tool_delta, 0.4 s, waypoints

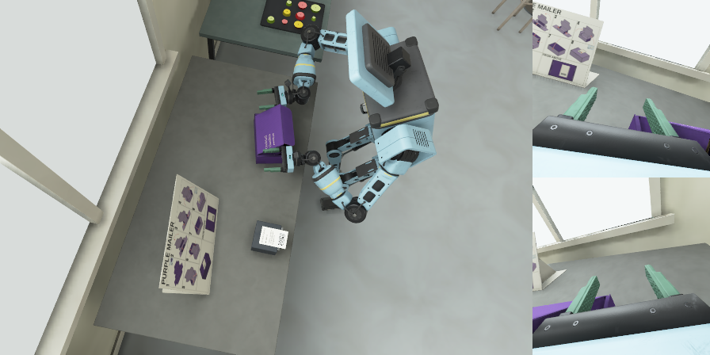R 94 1332 971, -99 10 -12, -12 3 99, 80. L 122 1335 648, -99 9 -5, -6 -1 100, 81. Base. Camera 1464, 8 92 39, 100 -9 0

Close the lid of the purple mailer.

R492494497501501499504 L493507498501500501503 B500500500
